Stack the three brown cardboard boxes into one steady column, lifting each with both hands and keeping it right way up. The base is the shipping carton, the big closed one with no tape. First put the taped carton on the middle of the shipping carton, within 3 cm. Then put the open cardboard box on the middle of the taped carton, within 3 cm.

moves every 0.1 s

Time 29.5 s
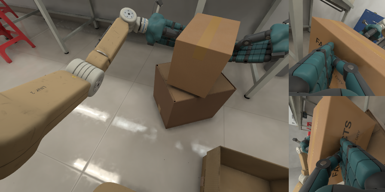C553 R604582378433551554557582492000t500511681i543521697m514521697r486521697l457521697e613564268 L547585406594532507520460410000t500489680i543480696m514480696r486480696l457480696e454575324 E520552

R486497504 L512497490i500555477l500555477
R485502504l500452482 L512502490l500555477
R485504504i500451482 L512504490i500554477m500508499r500508499l500554477
R486502504 L512502490i500554478m500504499r500504499l500554478
R486498503 L512499489i500553478l500555477
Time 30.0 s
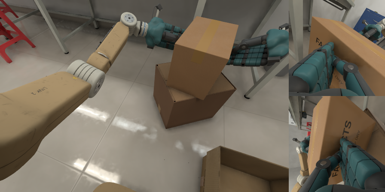C553 R604586379433551554557582493000t500511681i543521697m514521697r486521697l457521697e613565267 L547590406595532507520461410000t500489680i543480697m514480697r486480697l457480697e455576323 E520552

R485497503m500494499r500494499 L512497489
Li500553479
hold
Ri500451481l500452482 L513495489
Rl500452481
R487496503 L511495490i500552479
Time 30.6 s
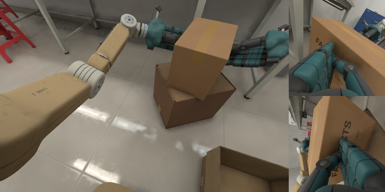C553 R604587379433551554557582493000t500510681i543520697m514520697r486520697l457519696e613566268 L547591406595531508520461410000t500489680i543480697m514480697r486480697l457480697e455577323 E520552

R495495498l500452481 L503495494
R503495490i500451480m500499500r500499500l500451481 L493495497
R506495477i500451480m500499500r500499500l500451480 L480494493
R506497466i500470491m500499500r500499500l500464488 L470496487i500544484l500548481
R500498467i500488497l500487497 L472499483i500516496l500517496
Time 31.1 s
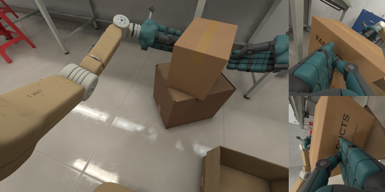C553 R606587369432549555555583495000t500510681i543520697m514520697r486520697l457520697e618572260 L538590403595530505517460410000t500490681i543481696m514481696r486481696l457481696e449579323 E520552

R493497474i500493499l500493498 L481498482i500508498l500508498
R494497484i500493499m500494499r500494499l500493499 L490498488i500506499l500506499
R498498494i500492498l500492498 L496498495i500508499l500508499
Ri500491498l500491498 Li500509498l500509498
hold
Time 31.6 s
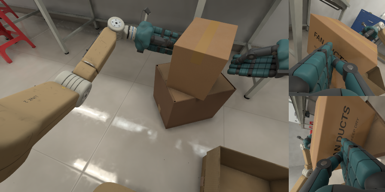C553 R604587364431548555554584495000t500513680i543524697m514524697r486524697l457524697e620577253 L535590399596529504516459410000t500487679i543476697m514476697r486476697l457476697e442584320 E520552

hold
Rm500495499r500495499
R499497498t500528477
Rm500496500r500496500 L499498498
R499497498m500492499r500492499 Lm500507499r500507499
hold
Rm500491499r500491499
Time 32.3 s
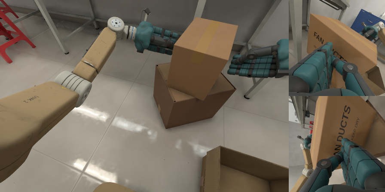C553 R604586364431548554554584495000t500514679i543525697m514525697r486525697l457525697e621577252 L535590399596529504516459410000t500487679i543476697m514476697r486476697l457476697e442584320 E520552

hold
L499497499 E492498
E469494
Rm500491499r500491499 E435488
E403482
Rt500528478 E380478
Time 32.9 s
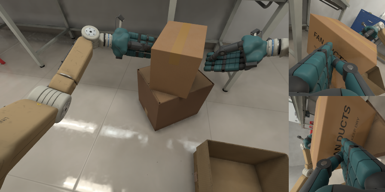C550 R572587382421548538554584507000t500514679i543525697m514525697r486525697l457525697e613578277 L497591401592529525535459416000t500487679i543476697m514476697r486476697l457476697e424585303 E507549

Rm500490499r500490499 E375476
E386479
E414484
Rm500491499r500491499 E449491
hold
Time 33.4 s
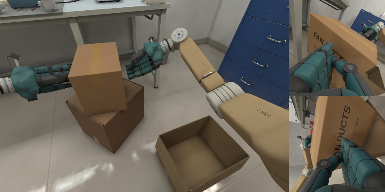C544 R482589394413548491542584534000t500514679i543525697m514525697r486525697l457525697e572580326 L408593371566529570574459447000t500487679i543476697m514476697r486476697l457476697e397587249 E476543

hold
Lm500506499r500506499
hold
hold
hold
R512506490499497502500 L497508487502501501500
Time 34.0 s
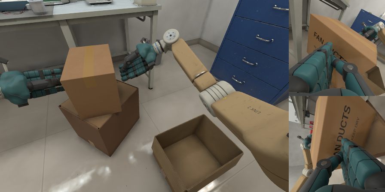C544 R478589393413548488541584536000t500514679i543525697m514525697r486525697l457525697e569580328 L404593368564529572576459449000t500487679i543476697m514476697r486476697l457476697e397587246 E474543

R525516480498493503500 L495519474505502501500
R538524473496492503500 L494528465506503500500
R544525470494492502500 L496530462505505499500
R547527468493493500500 L499532462503505498500
R546527467493495497500 L501533464502505497500
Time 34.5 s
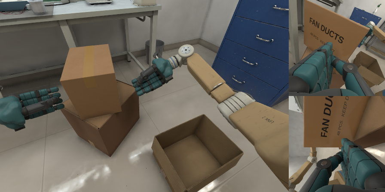C544 R499604378414544472534588532000t500514679i543525697m514525697r486525697l457525697e586586320 L402610349569523569572464441000t500487679i543476697m514476697r486476697l457476697e395597230 E474543

R546527465493496495500 L504533466501505496500
R544528465492497493500 L506532468500505496500
R542529464492497492500 L508533469499505496500
R541530463493497491500 L510534470499505497500
R540531462493497491500 L514535471499506498500
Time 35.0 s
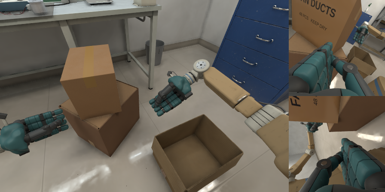C544 R520619361421550464544587523000t500514679i543525697m514525697r486525697l457525697e606589308 L406626333575518564565459436000t500487679i543476697m514476697r486476697l457476697e397605220 E474543

R539531461494497491500 L516537472499505498500
R537533460495497493500 L519540472500505500500m500513498
R536534460496497495500 L523543471500505502500r500513498
R533535462497497497500 L526544471501505503500
R530536464498497499500 L528546471502505504500t500472480
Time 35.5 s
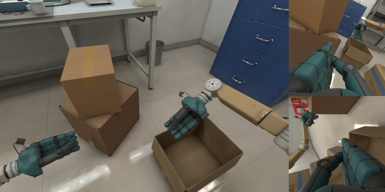C544 R541640338429555456552583519000t500514679i543525697m514525697r486525697l457525697e620590294 L419652317581519556559461429000t500487679i543476697m514476697r486476697l457476697e405613213 E474543

R525537467499498502500 L529546473503504506500
R522538470501499505500 L530547473504504507500t500472480
R517539472502500506500 L530547473505503507500t500473479r500506499
R512540473502501507500 L530546474506502507500m500506499
R506538475502502507500 L528542476506501506500
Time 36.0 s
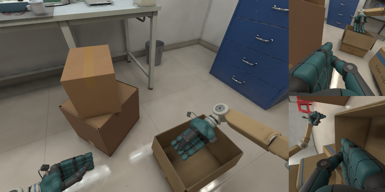C544 R550662323423547457542588520000t500514679i543525697m514525697r486525697l457525697e623597279 L435678303581523554559475423000t500486679i543475697m514475697r486475697l457475697e417621206 E474543

R501534478501503506500 L525536479505501504500
R497526483500503504500 L520529483504500503500
R496519487 L514520488503500502500i500509499m500514498r500514498l500509499
R498509493500501500500 L507509493
L502501498i500508499l500508499
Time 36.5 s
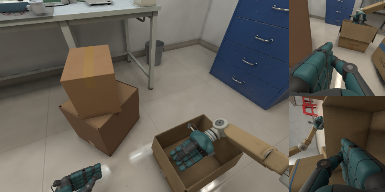C544 R549673317419542460538591518000t500514679i543525697m514525697r486525697l457525697e619605272 L443690296580523555559482422000t500487679i543476697m514476697r486476697l457476697e424624204 E474543

Lm500513498r500513498
hold
hold
hold
R500499500 L499499500
R499499501 L499499501
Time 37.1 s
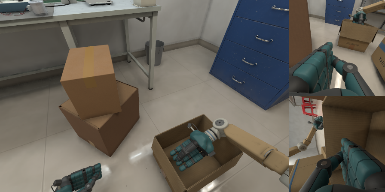C544 R549674317419542460538591518000t500514679i543525697m514525697r486525697l457525697e619605272 L443691296580523555559482421000t500487679i543476697m514476697r486476697l457476697e424624205 E474543

hold
hold
Rm500492499r500492499
hold
R496498497
R488498492
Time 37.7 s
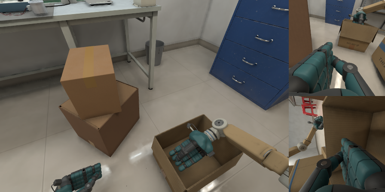C544 R548674317419542460538591518000t500514679i543525697m514525697r486525697l457525697e618605272 L443691296580523555559482421000t500487679i543476697m514476697r486476697l457476697e424624205 E474543

R483499489
R482498491
R482497493501501500500
R481498495501503500500
R478498496500504500500l500493499
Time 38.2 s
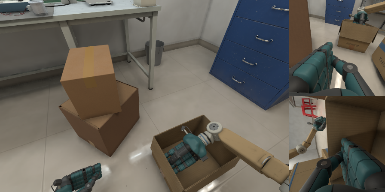C544 R538674313418543463539590518000t500514679i543525697m514525697r486525697l457525697e617608267 L443691297580523555559482421000t500487679i543476697m514476697r486476697l457476697e424624205 E474543

R474498497500505500500l500491499 Lt500473480
R469499497500506500500i500489498l500490498
R465498497500506501500m500487498r500487498l500487498
R461498497500506501500i500491499m500486498r500486498l500484497
R459498498500506500500l500487498
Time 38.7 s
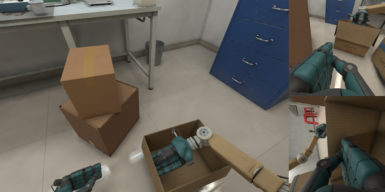C544 R519674311414542471540591513000t500514679i543525697m514525697r486525697l457525697e610614261 L443691297580523555559482421000t500487679i543476697m514476697r486476697l457476697e424624205 E474543

R458498498500506500500i500490498l500488498
R458498499501505500500i500486497
R458498499501504500500i500485497
R458498500500504500500i500484497l500490498
R458498500500503500500i500483496l500491498
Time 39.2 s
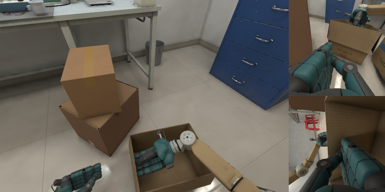C544 R496674311412542478541591510000t500514680i543524697m514524697r486524697l457524697e596623255 L443691297580523555559482421000t500487679i543476697m514476697r486476697l457476697e424624205 E474543

R458498500500502500500i500481496
R463498500i500480495
R473498499i500479495l500490498
R484498499i500478494
R493498500i500476494
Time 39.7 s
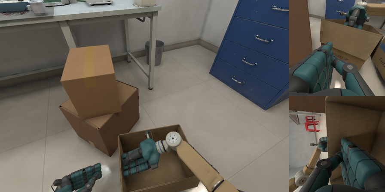C544 R481673311412542479541591509000t500513680i543524697m514524697r486524697l457524697e582627255 L443691297580523555559482421000t500487679i543476697m514476697r486476697l457476697e424624205 E474543

Ri500475493m500494499r500494499
Ri500474493
Ri500472492
Ri500473493m500491499r500491499
R500499499m500492499r500492499
Ri500472492
R501499500i500470491m500491499r500491499
R501499500i500468491
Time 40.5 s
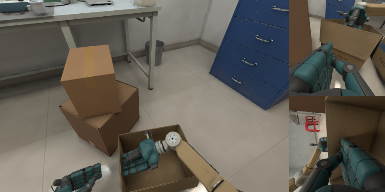C544 R481674311412542480541591509000t500514680i543524697m514524697r486524697l457524697e581627255 L443691297580523555559482421000t500487679i543476697m514476697r486476697l457476697e424624205 E474543

Ri500473493
Ri500486497
R502497500501500500500i500489498
R514490505502496501500i500490498m500491499r500491499
R529482512504492501500m500492499r500492499 L502498500
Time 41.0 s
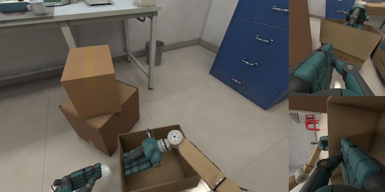C544 R485671312412542477540591513000t500514679i543525697m514525697r486525697l457525697e584627256 L443691297580523555559482421000t500487679i543476697m514476697r486476697l457476697e424624205 E474543

R543475517505489501500 L504498500
R551472517505487500500m500492499r500492499 L504499500
R555472517505486500500i500490498 L504498500
R556473516505487500500 L504498500
R557474514504488499500 L504498500
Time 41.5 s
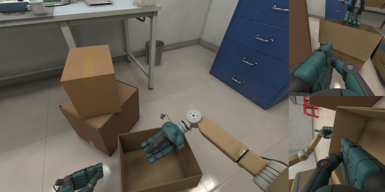C544 R514658321420546462536588530000t500514679i543525697m514525697r486525697l457525697e605614273 L445691297580523555559482421000t500487679i543476697m514476697r486476697l457476697e425624204 E474543

R558475513503489499500 L504498501
R559476513503491499500 L504498501
R559478512503493499500 L505499501
R560480512502495500500 L505499500
R560481512502497500500 L506498500
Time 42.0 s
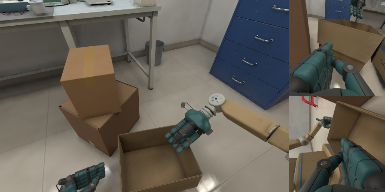C544 R545647328426550454533586540000t500514679i543525697m514525697r486525697l457525697e624594283 L447691297580523555559482421000t500487679i543476697m514476697r486476697l457476697e427625204 E474543

R561484512503500501500 L506498501
R562488511503504502500 L507498502
R562499511504510504500 L509498501
R561511510507515505500 L510498501
R553528505509519505500 L511498501
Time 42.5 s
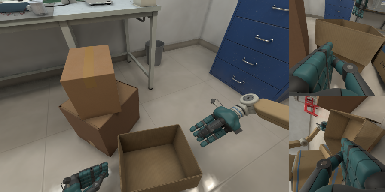C544 R575646334418549469534584542000t500514679i543525697m514525697r486525697l457525697e637576281 L451691298580523555559482421000t500487679i543476697m514476697r486476697l457476697e429626203 E474543

R541543500511522504500 L511498501
R525554493512520501500 L510499501
R511558488512515497500 L508498502
R497555486512509495500 L507497502
R488547487511503494500 L506498501
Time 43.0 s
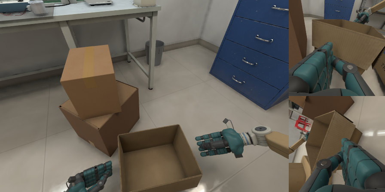C544 R584676331414550506546574549000t500514679i543525697m514525697r486525697l457525697e636588265 L456690299580523555559482421000t500487679i543476697m514476697r486476697l457476697e433627203 E474543

R486534490508500494500 L504498500
R488522494506498494500 L503498500
R493510497
hold
hold
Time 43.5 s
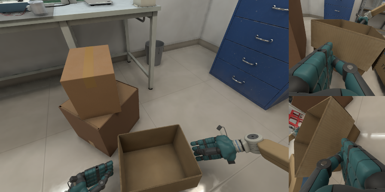C544 R580685329417555508550567555000t500514679i543525697m514525697r486525697l457525697e632594261 L458690300580523555559482421000t500487679i543476697m514476697r486476697l457476697e434627203 E474543

hold
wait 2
R500498500501500500500
R499498500
R499498499
Rt500529478
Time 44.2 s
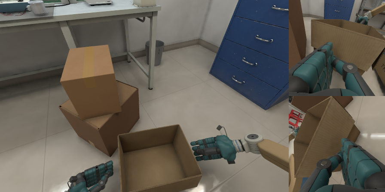C544 R580685329417555508550567555000t500514679i543525697m514525697r486525697l457525697e632594261 L457690300580523555559482421000t500487679i543476697m514476697r486476697l457476697e434627203 E474543

hold
hold
R495498498m500492499r500492499 L506499500500501499500
R485499495 L515499502
R477499493 L522498505501501500500
R476499493499501499500t500528478m500492499r500492499 L524498505
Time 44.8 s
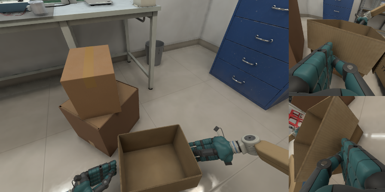C544 R575686328417555508550567555000t500514679i543525697m514525697r486525697l457525697e632595258 L463691301581523554558482421000t500487679i543476697m514476697r486476697l457476697e437628204 E474543

R479498494 L522498504500501500500
R482497495i500493499 L518498503i500506499
R484498496i500491499m500493499r500493499l500488498 Li500507499l500507499
R489499497i500489498m500494499r500494499l500486498 L512498502i500509499
R491499499i500487498m500494499r500494499l500483497 L509499502t500474480i500511498
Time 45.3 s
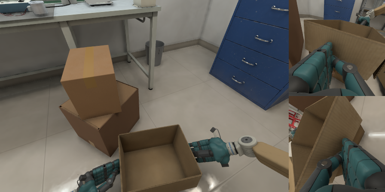C544 R571685327419558511554565554000t500516679i543527697m514528697r486528697l457527697e633594256 L467691302580522556560482422000t500486679i543475697m514475697r486475697l457475697e440628202 E474543

R491499499i500485498l500481496 L508499502i500512498
Ri500484497m500493499r500493499l500482497 Li500513498
Ri500477495m500492499r500492499l500477495 Li500515497
R491498498i500475495m500491499r500491499l500475495 Lt500474479i500516497
R491498498i500473494l500473494 Li500517496
Ri500472494l500472494 Li500519496
R491491498499497504500i500471493l500471493 L510491501i500520495
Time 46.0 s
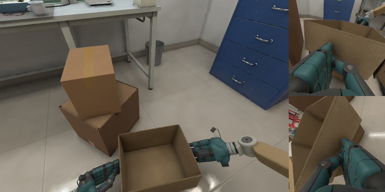C544 R572686327419558510554565554000t500515679i543526697m514526697r486526697l457526697e633594256 L466691302580522556559482422000t500486679i543475697m514475697r486475697l457475697e440628203 E474543

R491478498i500473494l500473494 L510478499i500521495
R492461501499495507500i500472494l500472493 L511462496500503500500i500523494
R494447502498491510500i500470493l500470493 L513449491500502499500i500524494
R496440505497487512500i500469493m500492499r500492499l500469492 L515442487500502498500l500508499
R495438507497486514500i500468492l500468492 L515440485i500525493
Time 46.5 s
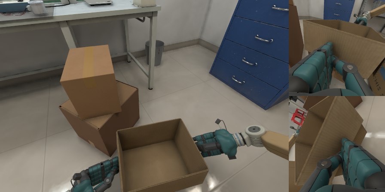C544 R574667328415552501544570556000t500515679i543526697m514526697r486526697l457526697e640581262 L468671297579523556560481423000t500486679i543475697m514475697r486475697l457475697e445629187 E474543

R493438509497486514500i500467491l500467491 L514440486501503497500
R490437510496485513500i500465491l500465491 L513440487501504496500
R488437512496485512500i500464490m500492499r500492499l500464490 L511440488500504497500t500473480l500508499
R485437513497487511500i500463489m500491499r500491499l500463489 L510440490500505497500i500525493
R483436514497488510500i500462489l500462489 L509440493501505497500
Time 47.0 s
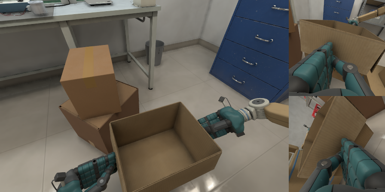C544 R574636335411539479521578559000t500515679i543525697m514525697r486525697l457525697e642566278 L471639290580520557560477423000t500487679i543476697m514476697r486476697l457476697e446627174 E474543

R480436514498488509500t500528478i500460488l500460488 L507441495501506497500
R478436515498489508500i500459487l500459487 L506441497500506497500i500526493
R477437514498491506500i500458487l500458487 L505442499500506498500
R476437513499492505500i500455485l500457486 L504443501500506498500
R475437512499492505500i500453484l500455485 L503443502501506498500
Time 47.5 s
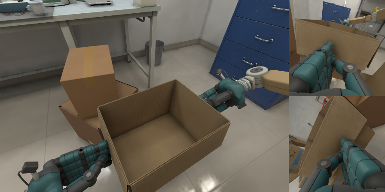C544 R568606345414537465510580560000t500514679i543523697m514524697r486524697l457523697e638551291 L470609287582515556558474422000t500487679i543476697m514476697r486476697l457476697e431624173 E474543

R474437512499493505500t500528477i500452483m500493499r500493499l500454485 L502443504501506499500
R473438511500495504500i500451482l500453484 L502443505500506499500
R473438510500495504500i500450481l500452483 L501443506500506499500i500527493
R473438508500496504500i500450481m500493499r500493499 L500443506500506499500
R472438507500497503500i500451482m500492499r500492499l500451482 L500443507
